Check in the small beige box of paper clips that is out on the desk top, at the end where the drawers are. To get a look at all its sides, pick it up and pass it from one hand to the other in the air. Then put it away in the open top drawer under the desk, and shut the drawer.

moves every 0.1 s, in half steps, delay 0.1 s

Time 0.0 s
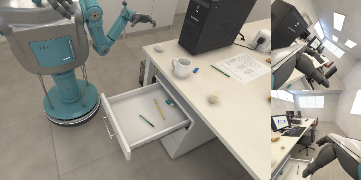C547 R446563395565575514526495404096t515488623i521606624m504606625e363551362 L516611472498500400401515502096t515512623i521394624m504394625e449667496

hold
R509504491498496499500t500506501i500494501m500494500e495502497 L507500488504500497500t500494501i500506501m500506500
R525512479496492498500t500511501i500489501m500488500e489502494 L519502469512500495500t500489501i500511501m500512500
R545522463495486497500t500511501i500488501m500488500e491514486 L537504445521502491500t500489501i500512501m500512500
R563530450494480499500t500512500i500488500m500488500e504538475 L550506425527502487500t500488500i500512500m500512500
R574536438492476498500t500512500i500489500m500488500e514556469 L559510411533502486500t500488500i500511500m500512500
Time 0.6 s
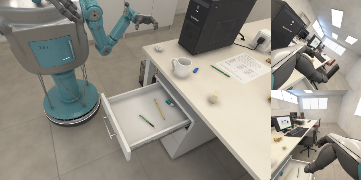C547 R455567389564575517535491407078t515500624i521592626m504593625e362555359 L522612462497514401402520506078t515500624i521408626m504407625e456667496

R579538434491472495500t500512500i500489500m500488500e518560471 L564508407536502483500t500488500i500511500m500512500
R576536439489474494500t500512500i500490500m500488500 L563508409536502483500t500498500i500499500m500501500
R569534444491476495500t501516499i500491499m500496499 L564508412536502483500t501483498i500510499m500505499
R557528453493480496500t500501500i500499500m500498500 L565508413536502483500t500499500i500503500m500503500
R540520467496486495500t500499500i500498500m500499500 L565506417536502483500t500496500m500505500e589462496
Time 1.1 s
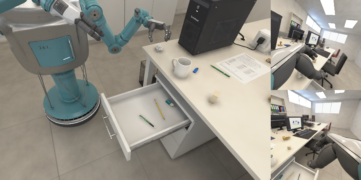C547 R472575375561575525553484417046t516518624i521578625m504580625e366566354 L537615441498542409406529516053t516485624i521418625m504416625e471662497

R523510483497492496500t501517497i500486498m500491499 L566506420536500483500t500494500i500505500
R509504491t499500500i500499500m500498500 L565504421536500483500t502472494i499518497m500508498
R503500499t500511498i500494499m500496499 L566502424536502483500t500501500i500501500m500502500
Rt499490501i500508501m500503501 L565502426536502483500
L566500429536502483500
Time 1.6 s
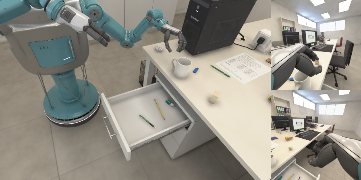C547 R476577372561574527557482420036t515524623i521573625m504576625e368571353 L556618419505571430412535530039t516478624i521425625m504422625e498646496

L565498430536502483500
L566496433535502482500m500499500
L565496435535502482500
L565494439535502482500e552410458
L564492448534502484500e540430438
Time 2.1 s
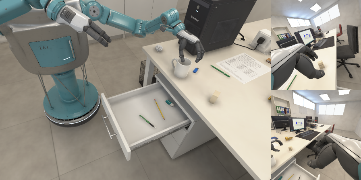C547 R476577372561574527557482420047t515516624i521578625m504578626e368571353 L573618403515589457418536545049t515485624i521422626m504421625e515622489

L563490450532502483500
L565490447534502484500
L564486444535502482500
L563482443535502482500
L561480446535502482500
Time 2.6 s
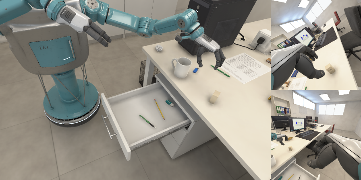C547 R476577372561574527557482420047t515516624i521578625m504578626e368571353 L591616391527595485423531556049t515485624i521422626m504421625e520611462

L556480451534504484500
L547482459528504486500
L533486468520502488500
L521490477513500493500
hold
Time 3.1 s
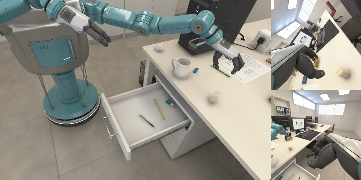C547 R476577372561574527557482420047t515516624i521578625m504578626e368571353 L602612383536593505427525564049t515485624i521422626m504421625e516596442

hold
R500500500
hold
L500500500
R501510498e502508496 L501512498e503516499
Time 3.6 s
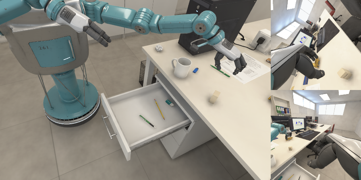C547 R476577372561574527557482420047t515516624i521578625m504578626e368571353 L603612382537593506427525564049t515485624i521422626m504421625e514592439

R502526496e506528489 L502530496e508542498
R504546493502500501500e509546482 L503550495503500499500e513570498
R503556495e510554481 L504558497e516582500
R501550498e510550481 L500552500e516578500
R499538502e509540484 L499538502e513564500
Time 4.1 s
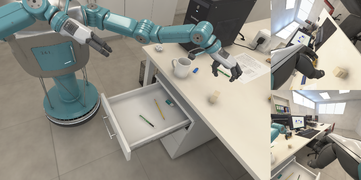C547 R477589371561574527557483420047t515516624i521578625m504578626e370582349 L603623381537593507428524565049t515485624i521422626m504421625e517608438

R499532502e508534486 L499532502e513556498
R500532500e509534487 L500534500e511554497
R500534500e510536485 L500534500e511554497
R499532502e510536485 L499530502e511556497
R497526505e512532486 L500524504e512554495
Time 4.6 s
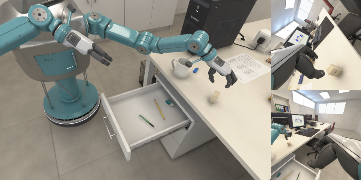C547 R477597371561574527557483420047t515516624i521578625m504578626e371589346 L603631382537593507428524564049t515485624i521422626m504421625e519620438

R497512505498500499500e509522491 L500510504e508540493
L499498502498500499500e503518495
hold
hold
hold
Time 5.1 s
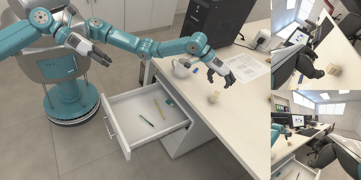C547 R476598372562574526557481420047t515516624i521578625m504578626e373594344 L603632382538592506428526564049t515485624i521422626m504421625e521628437

hold
R499500502 L503518499t500499500i500501500
L509538496t500494500i500504500m500501500
L515560492502500501500t500497500i500503500m500502500
L515568492i500501500m500501500
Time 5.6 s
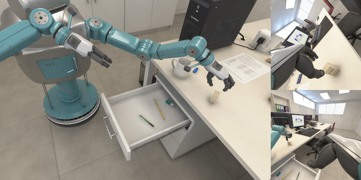C547 R476599372561574527557482420047t515516624i521578625m504578626e373594344 L604640381537593506428525564044t515482624i521424626m504422625e520631437

L514564499t500495499i500504499m500503499
L512552504t500496500i500504500m500504500
L508538507i500505500m500504500
L505530507t500497501i500504501m500504501
L503516504t499497500i500505500m500504500
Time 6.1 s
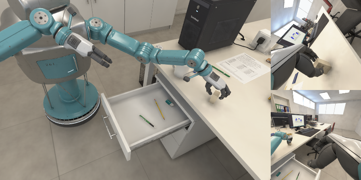C547 R476599372561574527557482420047t515516624i521578625m504578626e373594344 L607653382537593507428525564035t516478624i521429626m504426625e520636438

Lt499496500i500506500m500505500
L500500500t500495500i500507500m500505500
Lt500496500i500506500m500505500
Lt500499500i500501500m500505500
Lt500501500m500505500
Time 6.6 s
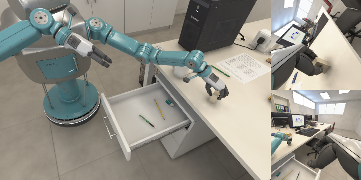C547 R476599372561574527557482420047t515516624i521578625m504578626e373594344 L607653382537593507428525564025t515474625i521435626m504433625e520636439

Lm500505500
Lt501495499i500505499m500500499
Lt501490498i500508498m500500499
R503502499t500495500i500505500m500505500 L500488500t501486497i500509498m500501499
R503506499t500493500i500507500m500508500 L500464500
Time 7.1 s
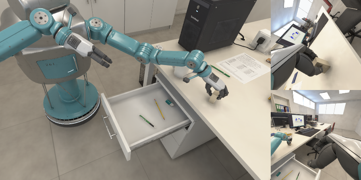C547 R476599372561574527557482420049t515515624i521579625m504579626e373594344 L607653382537593507428524564023t515474624i521437626m504435625e520636439

R503510499497500501500m500507500 L488438501501498503500t501488497m500503499
R503512499 L468420501499494511500
R504514500 L443428501497486519500
R505518498498500499500 L418456504496480525500
R506520497 L406482506497476530500
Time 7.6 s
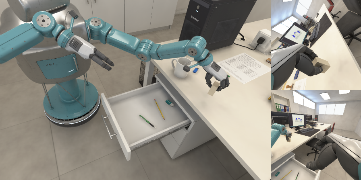C547 R477602372561575525557480420061t515509624i521585625m504585625e374595344 L596637383526596507420517557022t515473624i522436626m504435625e520631436

R506522497497500501500 L401494506495476534500
R508524498496500500500 L402498504495476534500
R510528499496500500500 L402500504495476534500
R508526498496500500500 L415500502497478530500
R504520497 L436500502497482523500
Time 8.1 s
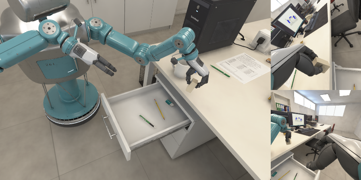C547 R479609371561576523557478421061t515509624i521585625m504585625e375598344 L570636383497600505408495539022t515473624i522436626m504435625e518635433

R503516499498500499500 L454498498498488517500e506494510
R504514497498500499500 L460500499499490515500e530470550
R505514498 L455500503498488517500e536458567
R505520498496500500500 L437502503496482525500e531450569
R506530497496500500500 L421504498495478531500e523448558
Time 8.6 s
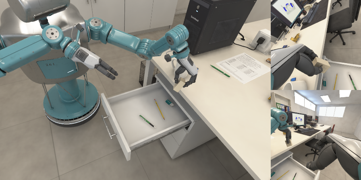C547 R480612370562576522557476421061t515509624i521585625m504585625e375600343 L558636383484599502406484530022t515473624i522436626m504435625e522631440

R506532497496500500500 L416504500495476534500e516454547
R508530498496500500500 L416504500494476536500t502489497i499509497e510466533
R505528498496500500500 L415504497493476535500e506476522
R505528498496500500500 L417506494494476533500e504486518
R504526497496500500500 L420506493495476534500e503490515
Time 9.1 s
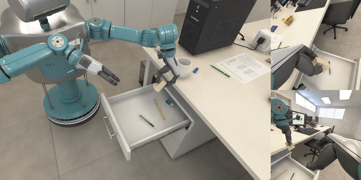C547 R482621369562576518557472423061t515509624i521585625m504585625e376605343 L533637382455589490411456509022t515473624i521437626m504435625e526620452

R504524497496500500500 L421506494494476536500e503492520
R504520497 L422508492493476535500e503490520
R503518499498500499500 L423508490494476533500e503492520
R503518499496500500500 L423510490495474534500e502500517
R504516497 L426510490495476534500
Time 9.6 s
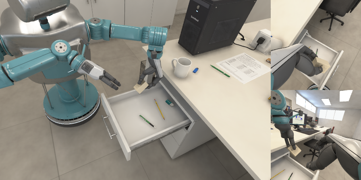C547 R483626369562577516557470423061t515509624i521585625m504585625e377607343 L514638380437573475425434496022t515473624i521437626m504435625e526618456

R503512499 L432508491495478531500
R500512500498500499500 L441508491495480527500
R501510498 L455506491496486520500
R501506498 L469504495499490515500
L485502499
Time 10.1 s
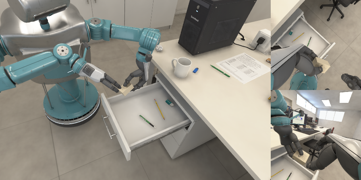C547 R484629368562577514557468424061t515509624i521585625m504585625e377609342 L499639377427556461444418487022t515473624i521437626m504435625e526621458

hold
R500500500
hold
Rt501502500m500499500
R505510503501500498500t501504500i500499500
R515528510502502496500t501508500i500496500m500498500
R524540515503502495500t500501500i500499500m500499500
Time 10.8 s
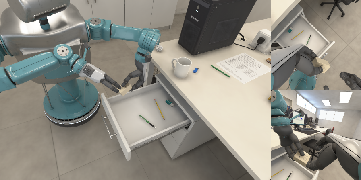C547 R484630369563577515557468424059t515510624i521585625m504585626e377610343 L498639377427555460446417486022t515473624i521437626m504435625e526621459

R528544515504502497500t500504500i500497500m500498500
R525538513504502497500t500501500i500497500m500497500
R520530509t500504500i500495500m500495500
R513520505t500504500i500495500m500495500
R506508501i500495500m500495500
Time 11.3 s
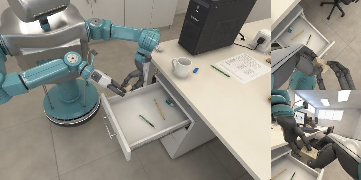C547 R490640372565574516554469422049t516516624i521579625m504580626e384618346 L498639377427555460446417486022t515473624i521437626m504435625e526622458

Rt499503500i500495500m500495500
Rt499503500i500495500m500494500
Rt500503500i500499500m500494500
Rt500504500i500501500m500494500
Rt500504500m500499500
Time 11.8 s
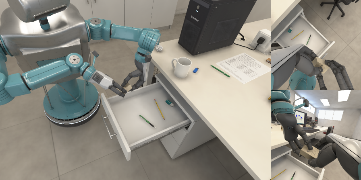C547 R491641372565574515554469422039t515520624i521574626m504573626e384618346 L498640377427555460446417486022t515473624i521437626m504435625e526622459

Rt500502499i500497499m500499499
Rt500505499i500494499m500497498
Rt501509498i500491499m500494498 L498500499t502492499i500506499m500501500
Ri500493499 Lt501498500i500502500
Lt500501500i500499500m500499500
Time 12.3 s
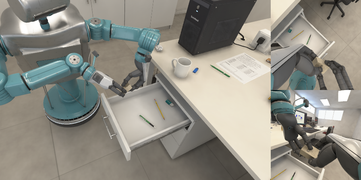C547 R491641372565574515554469422036t515521624i521573625m504572625e384618346 L498639377427555460446417486023t514474625i521436626m504435625e526622458

Rt501510498 Lt500501500i500499500m500499500
Lt500502500i500498500m500498500
Lt500502500i500498500m500497500
Lt501506500i500491499m500494500
Lm500494500
L502500501t501504500m500495500
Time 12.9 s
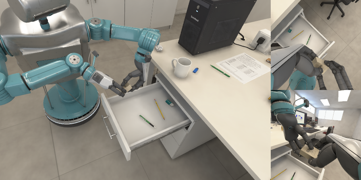C547 R491641372565574516554469422036t515522624i521573625m504572625e384618346 L498639376427555460446417486033t514478624i521430626m504430625e526622458

R500500500
hold
hold
L505498503
L520492509
L538486518498500499500
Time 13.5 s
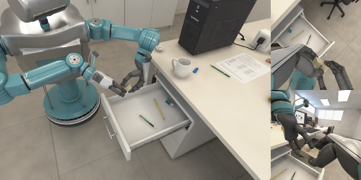C547 R491641372565574515554469422036t515522624i521573625m504572625e384618346 L499639377427555460446417486040t515481624i521426625m504426625e526621459

L564486530499502493500
R501504503499498502500 L579494536502506483500
R504520514497494505500 L578516533505510473500
R508538527495488509500 L568534525506512467500
R510560544495480513500 L559544521507514465500
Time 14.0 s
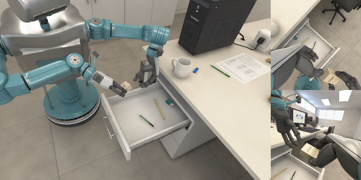C547 R491643374563576516557469424036t515522624i521573625m504572625e385619347 L516640385433565464434426488040t515481624i521426625m504426625e526620466

R512578554495474518500 L556544519506514464500
R511586560494470520500 L554542518506514464500
R512588561491470520500e527540526 L552540517506514464500
R512590561491470520500e529560531 L547536514505512469500
R511592563493470521500e527574538 L541532513504510472500
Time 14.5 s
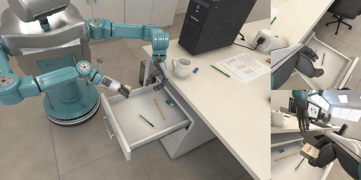C547 R494665389544586524578476443036t515522624i521573625m504572625e392628353 L531651390453585476413450494040t515481624i521426625m504426625e526621470

R510592562493470521500e526568541 L531524510502508479500
R509592559494472520500e524566547 L521514507503506486500
R507594554493474517500e520568552 L510506503502502492500
R506600544494478515500e514572555
R503604533496482512500e508564552
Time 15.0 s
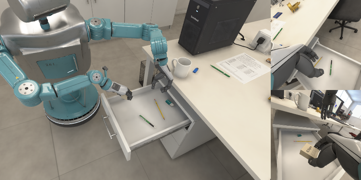C547 R495690404522594527593488466036t515522624i521573625m504572625e398646366 L537656392464591481407463498040t515481624i521426625m504426625e526621472

R501602523496488507500e502560551 L500500500
R501590514498494504500e496554546
R501574507499498502500e497542535
R500556500e498526524
R499540497
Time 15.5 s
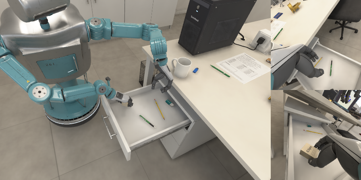C547 R495713409514595527596493473036t515522624i521573625m504572625e398658376 L537656392464591481407463498040t515481624i521426625m504426625e526621472

R500520500
hold
R500500500
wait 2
R500502500
R500506500501500498500e495510504
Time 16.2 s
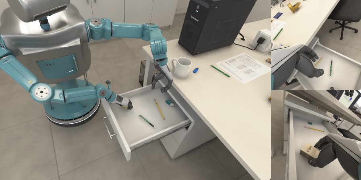C547 R495717409515595526596493473036t515522624i521573625m504572625e397659377 L537656392464591481407463498040t515481624i521426625m504426625e526621472

R500510500e493516508
R499512497503500499500t500510498m501497499e493516510
R499512497503500499500e493512508
R500510500
R500512500
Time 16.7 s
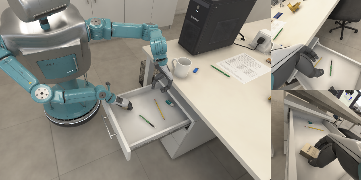C547 R495720409515595528596492473036t515522624i521573625m505572625e396662379 L537656392464591480407463498040t515481624i521426625m504426625e526621472

R500500500
hold
hold
hold
hold
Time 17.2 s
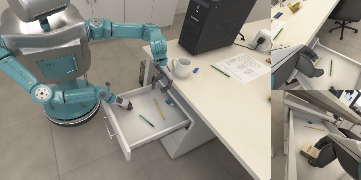C547 R495720409515595528596492473036t515522624i521572625m505572625e396662379 L537656392464591481407463498040t515481624i521426625m504426625e526621472

hold
Rt500507499i500496500m500497500
Rt500502500i500499500m500499500
Rt500499500i500501500m500501500
Rt500499500
Rt500498500i500502500m500502500
Rt500498500i500502500m500503500
Rt500494500i500506500m500506500
Rt500494500i500506500m500506500
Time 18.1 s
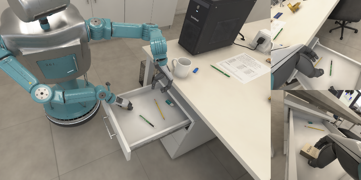C547 R495720409515595528596492473043t515518624i521576625m505576625e396662379 L537656392464591480407463498040t515481624i521426625m504426625e526621472

Rm500505500
Rt501497500
Rm499501500
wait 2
R500498500
R500494500
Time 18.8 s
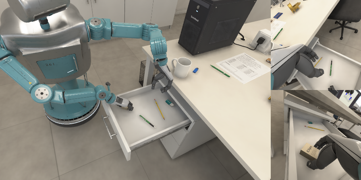C547 R495720409515595528596492473053t515513624i521581625m504581625e396662379 L537656392464591480407463498040t515481624i521426625m504426625e526621472

R500476500
R500454500
R498422499
R496400495
R481398481500502500500
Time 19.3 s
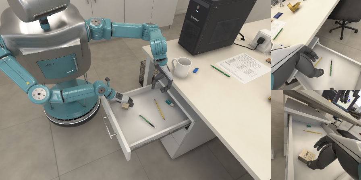C547 R495704408516595528596492473053t515513624i521581625m504581625e396657373 L537656392464591480407463498040t515481624i521426625m504426625e526621472

R461410463500506500500e474456429 L496500498
R438440442500512500500 L483506486501500498500
R423470429500514500500 L464512469500502496500
R416490420502514501500 L441522450501504494500
R417496419502514501500 L425526437501504494500
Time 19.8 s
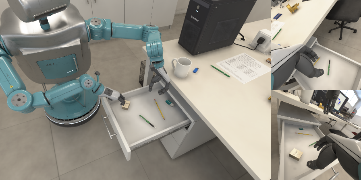C547 R479690393519595526593491464053t515513624i521581625m504581625e382652355 L531659386466592481406466499040t515481624i521426625m504426625e526623466

R415500418501516503500 L415530429502504492500
R414500419499516502500 L413530430502504492500e488520412
R414500419500516500500 L411530429500504491500e482518411
R416498420500516500500 L411530429500504491500
R416500420502514501500 L411534429502506492500
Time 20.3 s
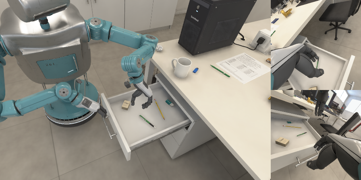C547 R457690372523595523586491451053t515513624i521581625m504581625e357651344 L508667368473595484404473502040t515481624i521426625m504426625e523629443

R416500420501514503500e400498487 L413534430502506492500e463506408
R416498420499514502500e400498496 L410532431500504491500e458494409
R416498420500516500500e402486500 L411532434500504491500e451488410
R416498420500516500500 L411540438501506489500e442498414
R416498420500516500500 L413550446501508485500e435512422
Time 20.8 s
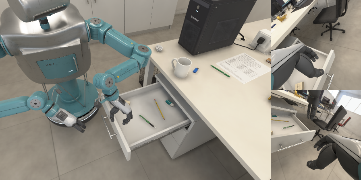C547 R435689351526595520579492439053t515513624i521581625m504581625e331648342 L485676350480597487402481506040t515481624i521426625m504426625e510629419

R416498420500514500500 L415568463502512480500e433528434
R416498420500514500500 L423584483502514476500e435538447
R422498426500514500500 L438594505504516472500e443544462
R429500434502514501500 L450600521505516469500e445550475
R446498448499510502500 L458604532504518468500e448552483
